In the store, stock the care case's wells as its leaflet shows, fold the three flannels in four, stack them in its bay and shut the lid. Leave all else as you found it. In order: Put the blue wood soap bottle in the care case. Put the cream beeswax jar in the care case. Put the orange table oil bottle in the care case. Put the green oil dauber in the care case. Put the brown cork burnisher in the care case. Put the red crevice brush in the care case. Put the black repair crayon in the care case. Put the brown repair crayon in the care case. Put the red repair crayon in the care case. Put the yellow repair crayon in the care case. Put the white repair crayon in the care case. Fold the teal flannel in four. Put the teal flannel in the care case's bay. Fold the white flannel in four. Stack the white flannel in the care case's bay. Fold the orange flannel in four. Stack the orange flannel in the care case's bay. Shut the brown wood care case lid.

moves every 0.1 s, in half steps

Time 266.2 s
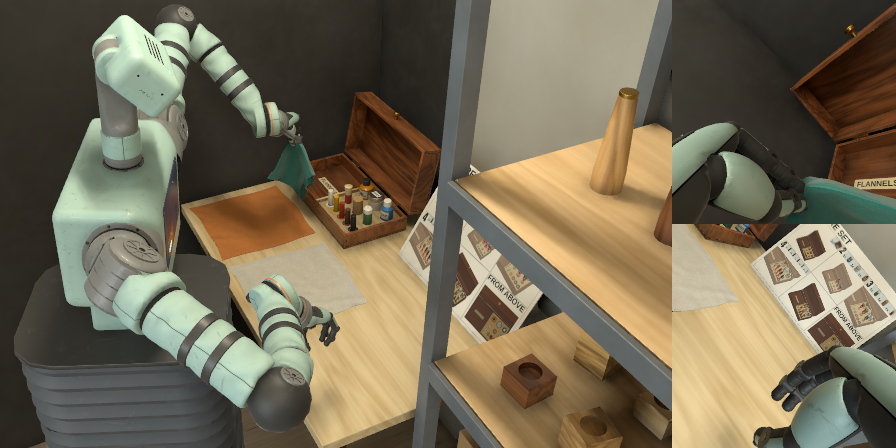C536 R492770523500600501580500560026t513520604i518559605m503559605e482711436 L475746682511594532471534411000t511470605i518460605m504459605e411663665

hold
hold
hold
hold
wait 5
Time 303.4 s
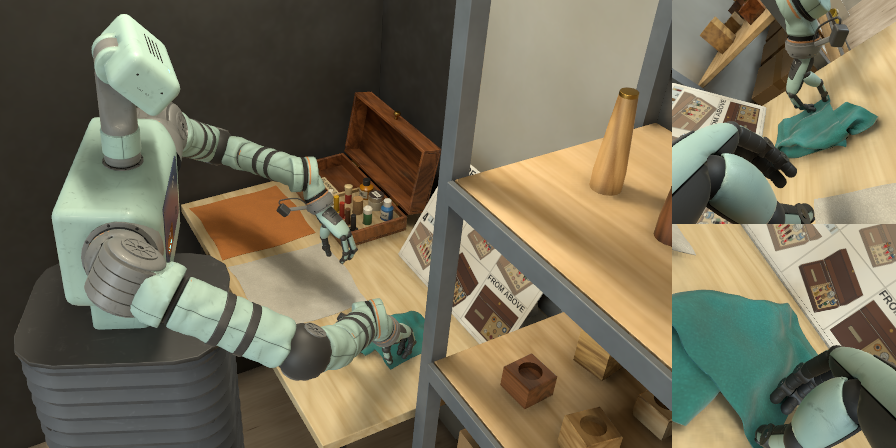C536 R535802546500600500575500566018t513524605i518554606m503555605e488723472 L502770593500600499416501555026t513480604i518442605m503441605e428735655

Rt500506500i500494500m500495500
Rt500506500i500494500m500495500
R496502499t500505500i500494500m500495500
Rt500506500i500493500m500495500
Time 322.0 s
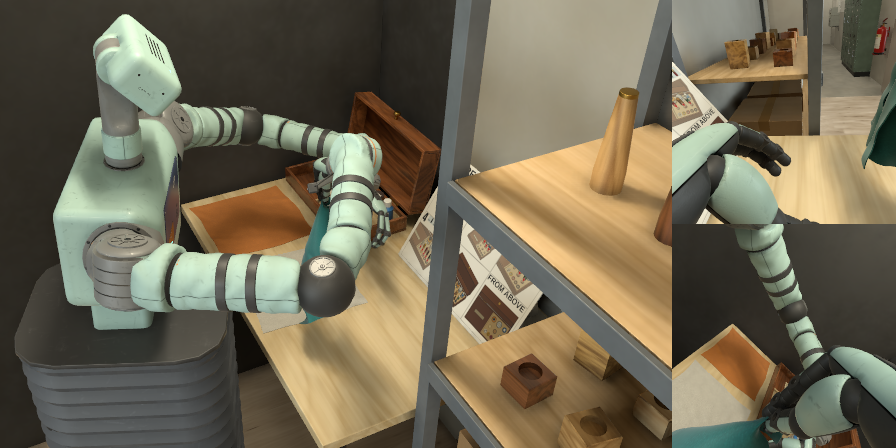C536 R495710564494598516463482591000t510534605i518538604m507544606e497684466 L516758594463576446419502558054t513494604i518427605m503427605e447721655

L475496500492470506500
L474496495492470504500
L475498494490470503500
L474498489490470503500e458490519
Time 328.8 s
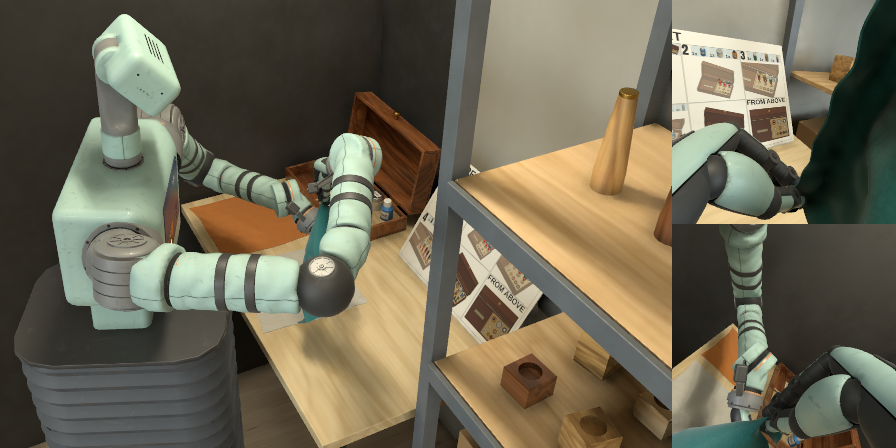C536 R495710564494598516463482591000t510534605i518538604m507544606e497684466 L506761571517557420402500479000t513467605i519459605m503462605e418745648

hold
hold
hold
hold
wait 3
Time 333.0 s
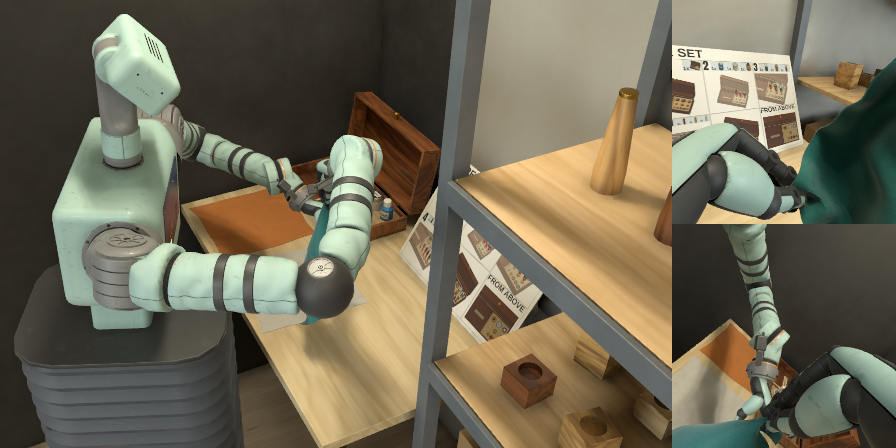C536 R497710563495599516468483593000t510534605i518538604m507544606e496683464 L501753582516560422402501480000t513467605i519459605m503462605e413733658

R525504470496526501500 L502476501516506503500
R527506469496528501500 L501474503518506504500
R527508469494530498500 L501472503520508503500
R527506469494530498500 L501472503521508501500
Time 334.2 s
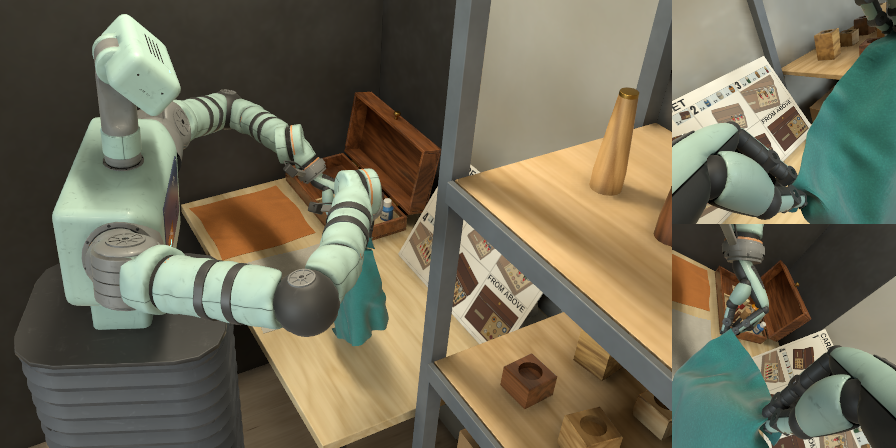C536 R517720544501600506534494594000t510534605i518538604m507545606e491676448 L503741583503589454400502497000t513467605i519459605m503463604e436714663

R523522476497530501500 L503484491519508500500
R521522475497530501500e496496492 L504484489519508500500
R521522475497530501500e496494492 L504486489520510498500
R521522475498530499500 L504486489520510498500
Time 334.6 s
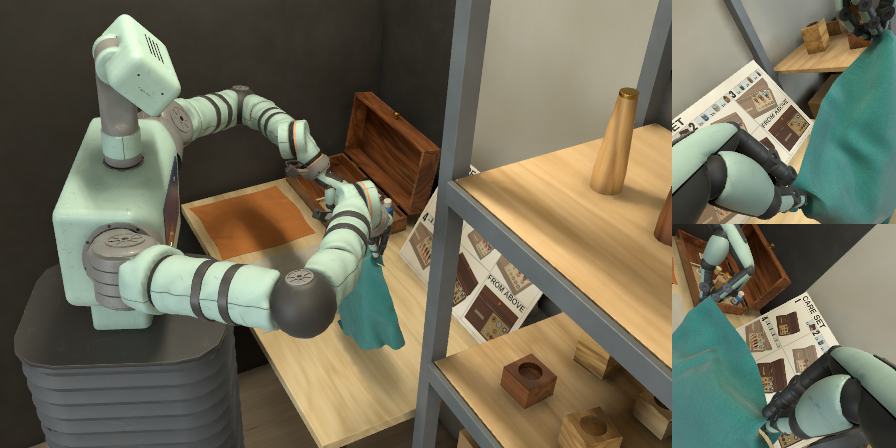C536 R522725539501600504555496584000t510534605i518538604m507545606e490675446 L504739581500595467400502504000t513467605i519459605m503463604e444710661

R520522477496530501500 L504486489519508500500
R520522477496530501500 L505486487519508500500
R523522476497530501500 L504486489520508498500
R520520477497526501500 L503488491518506498500
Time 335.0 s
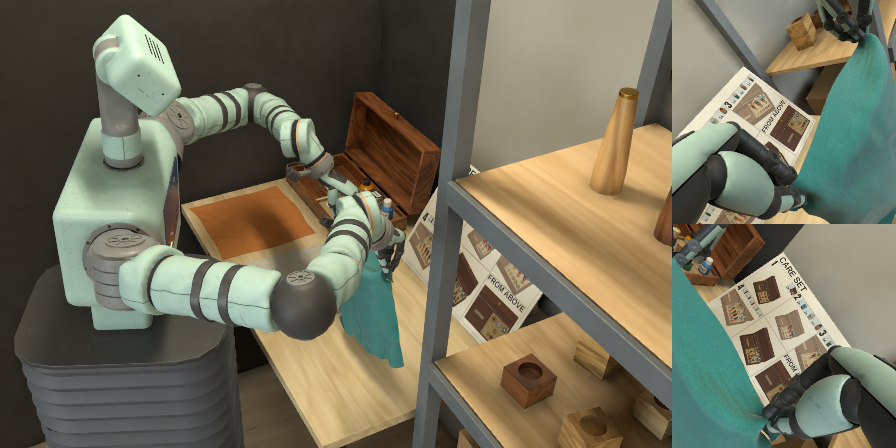C536 R527731534501600502572499569000t509534605i518537604m508545606e490676446 L506736579500598482401501511000t513467605i519458605m503463604e452707657

R517516481498522499500 L501490490515506499500
R511512485498518499500 L501490492513506500500
R508508488498514499500 L499492496508504501500
R504502493498508499500
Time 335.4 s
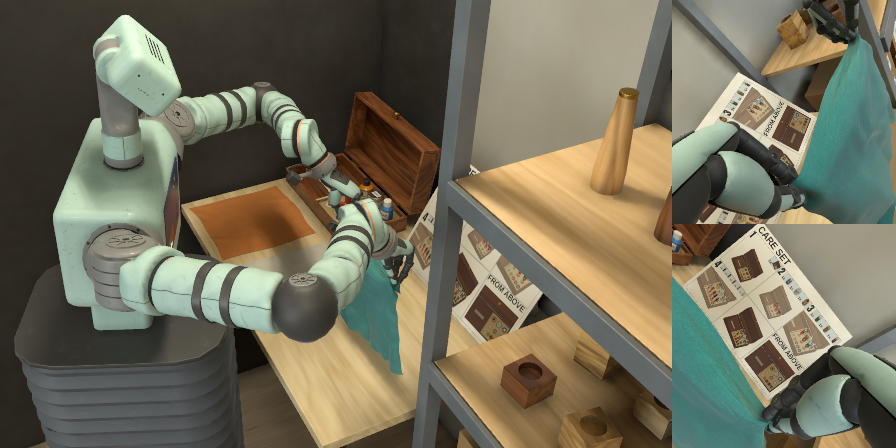C536 R531735531500600501581499558000t507535605i517536603m508546607e491677447 L507735578499600491401500515000t513466605i519457606m503463604e458705654

hold
hold
hold
hold
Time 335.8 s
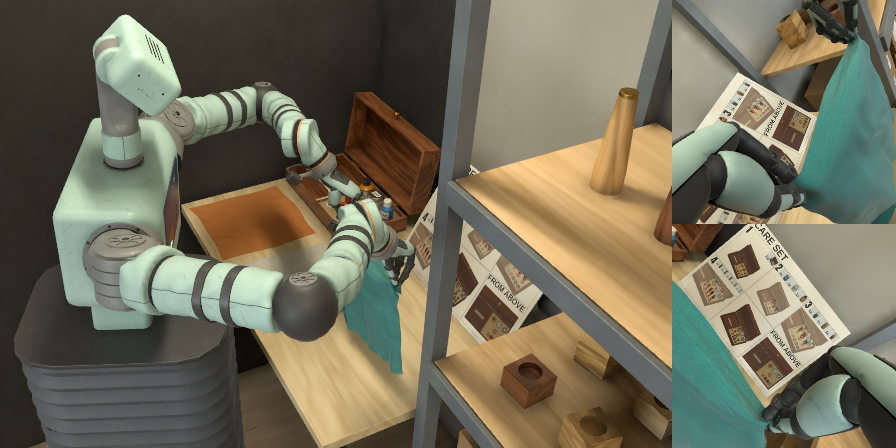C536 R531735531500600500582500557000t507535605i517536603m508546607e491677447 L507735578499600491401500515000t513465605i519457606m503463604e458705654

hold
hold
hold
hold
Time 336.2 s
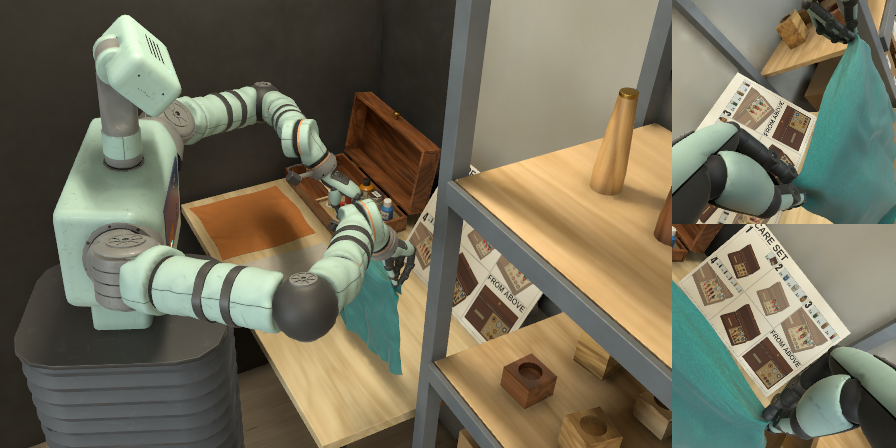C536 R531735531500600500582500557000t507535605i517536603m508546607e491677447 L507735578499600491401500515000t513465605i519457606m503463604e458705654

hold
hold
hold
hold
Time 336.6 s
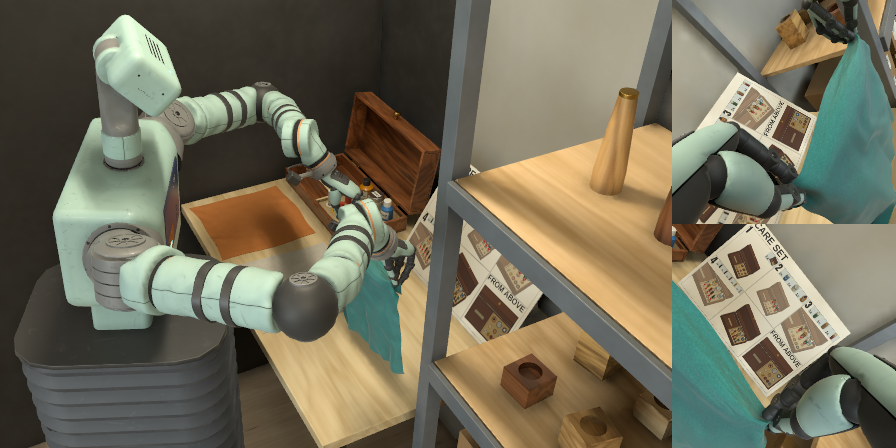C536 R531735531500600500582500557000t507535605i517536603m508546607e491677447 L507735578499600491401500515000t513465605i519457606m503463604e458705654

hold
hold
hold
hold
hold
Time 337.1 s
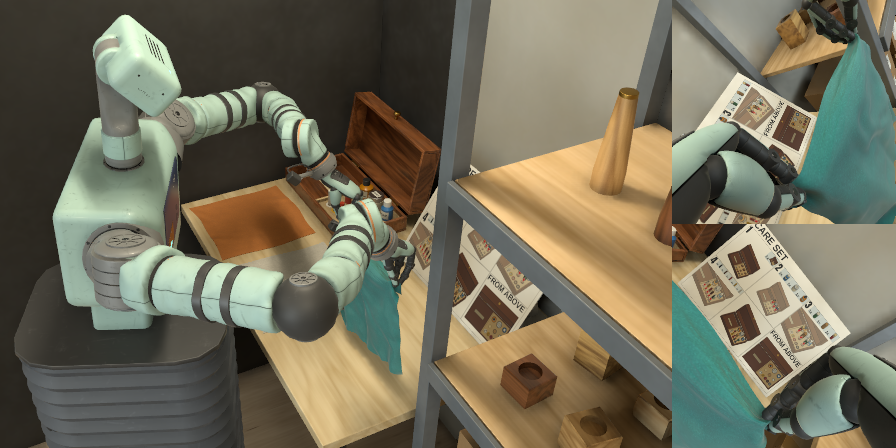C536 R531735531500600500582500557000t507535605i517536603m508546607e491677447 L507735578499600491401500515000t513465605i519457606m503463604e458705654

hold
hold
hold
hold
R498506495 L496506499502502501500
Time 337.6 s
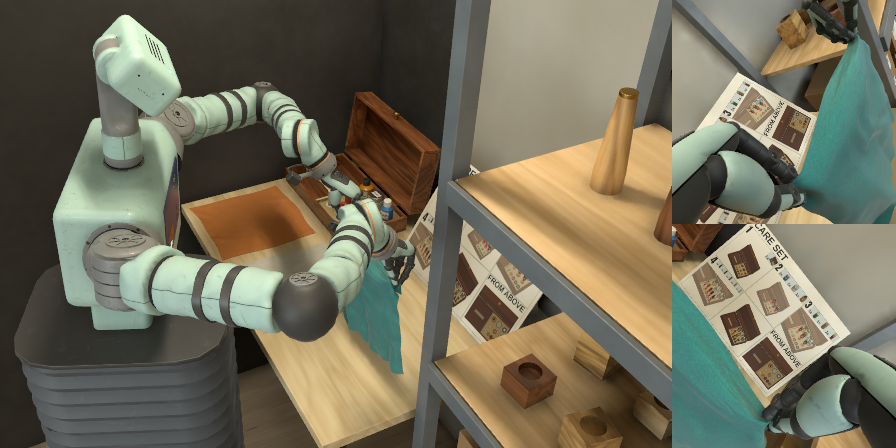C536 R531735531500600500582500557000t507535605i517536603m508546607e491677447 L507735578499600491401500515000t513465605i519457606m503463604e458705654

R496518494 L494518498504504501500
R492526493 L491526497506504502500
R488532492 L489532494507504504500
R482532490498496499500 L484532490508504507500
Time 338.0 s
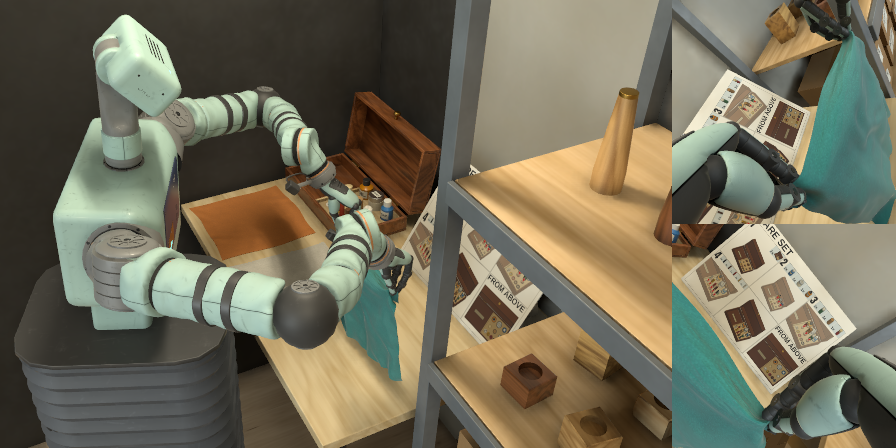C536 R529740530500600500582500557000t507535605i517536603m508546607e491680446 L506741577497600496402498518000t513466605i519457606m503464604e459708653

R477530488 L477530488508504507500
R472524484500494500500 L469526485506504508500
R467522480500492500500 L467522485506502508500
R467520480500492500500 L465520484506500508500
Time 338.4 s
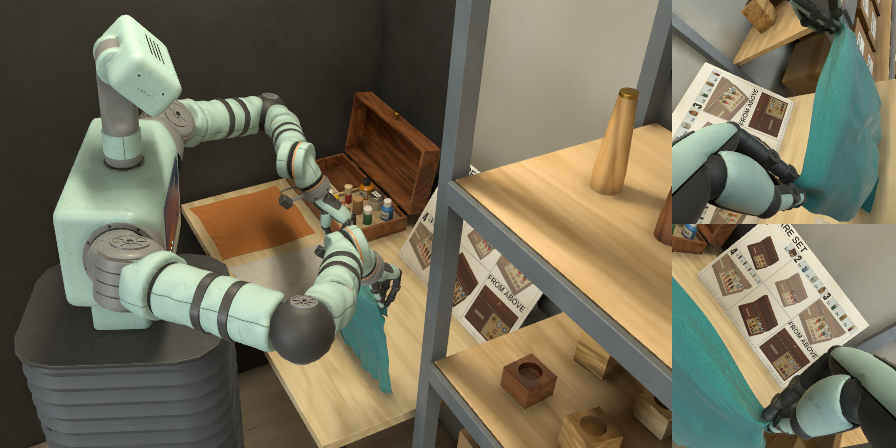C536 R524747527500600500580500560000t507535605i517536603m508546607e489684443 L500747574491600501402491520000t513465605i519457606m503464604e461710650

R466520482500492500500 L463520483505500510500
R467518480498492499500 L465520484505500510500
R467518480498492499500 L465520484505500510500
R466520482499492502500 L465520484506500508500
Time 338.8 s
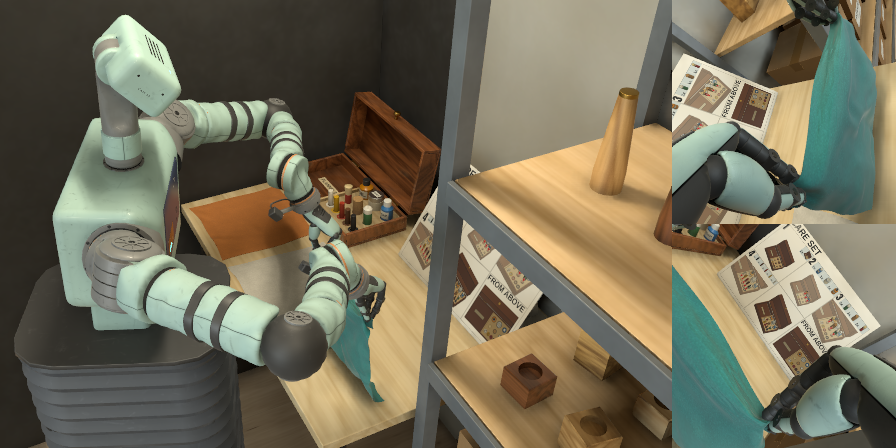C536 R517752524501600500577500564000t507535605i517536603m508546607e487687438 L493752570484599505403484519000t513465605i519457606m503464604e464712646

R466522482499492502500 L467522485504502508500
R468524483500492500500 L468524487502502507500
R470526483498492499500 L467526486502500505500
R472526484498494499500 L468528487
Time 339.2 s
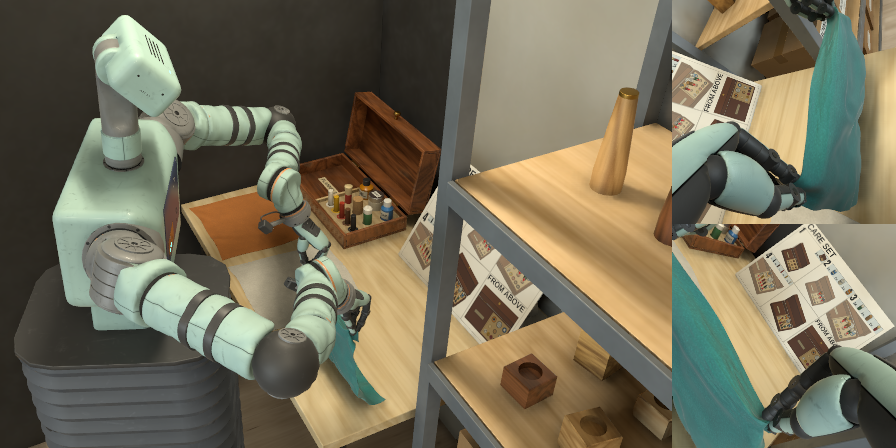C536 R510757520500600500573500568000t507535605i517536603m508546607e484691434 L487757567480598508404479519000t513465605i519457606m503464604e466715642

R472526484500494500500 L468528487499500502500e491532489
R472528484500492500500 L470528490499500502500e489534490
R472528484498492499500 L470528490
R472528484498494499500 L468530489501500504500
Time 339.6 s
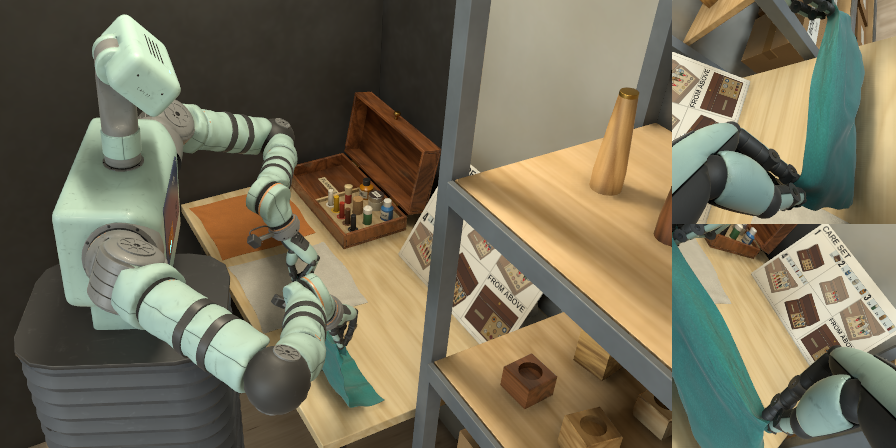C536 R504764517500600500570500572000t507536605i517536603m508546607e481695431 L481764564479597508404478519000t513465605i519457606m503464604e465721640

R474526483500494500500 L468528487
R476524483500494500500 L472526488
R477522486498494499500 L475522492
R482516490498494499500 L479516495499500502500
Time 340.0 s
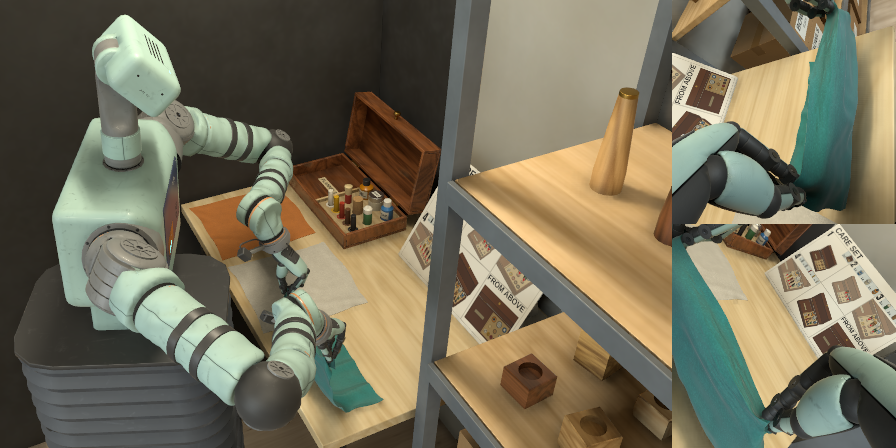C536 R499770514500600500567500574000t507536605i517536603m508546607e478700428 L476770561478597509405477519000t513465605i519457606m503464604e464727637

R487510494 L482512496
L490506499
R499500497
hold
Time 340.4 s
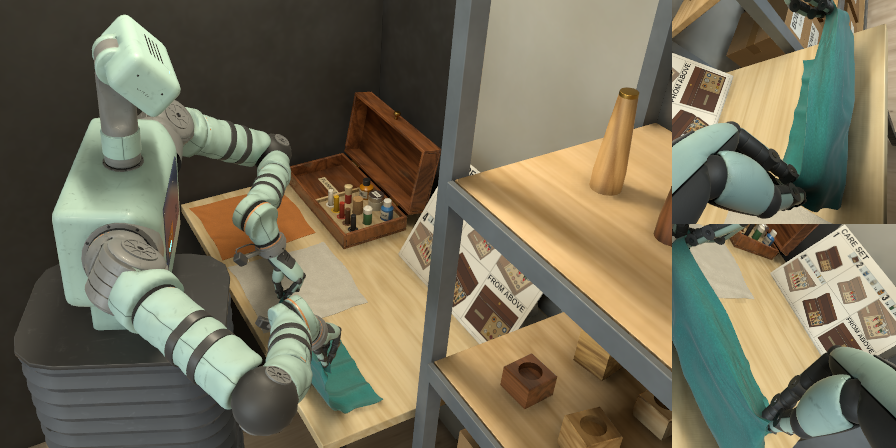C536 R497772514499600500566501575000t507536605i517536603m508546607e478701427 L474772561477597509405476519000t513465605i519457606m503464604e464728636

hold
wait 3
R501506498501498498500e501498503 L497508501
R504516499501494498500e501504503 L499518502
R508522501498492499500e504510508 L505524504
